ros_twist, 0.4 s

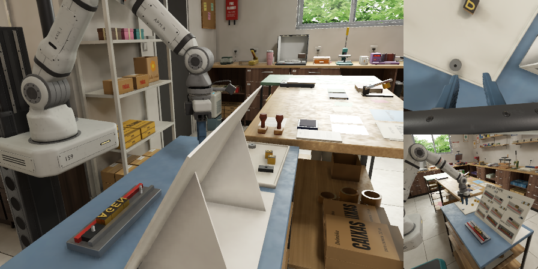R 576 110 88, 0 -1 -100, 57 -82 1, 37. Base. Camera 956 -589 364, -45 83 -31, 88 47 -3

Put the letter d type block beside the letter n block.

twist: {linear: {x: 0.031, y: 0.266, z: -0.017}, angular: {x: 0.01, y: 0.00, z: -0.99}}
gripper: {position: 0.037}
cmd_vel: {linear: {x: 0.000, y: 0.000}, angular: {z: 0.000}}
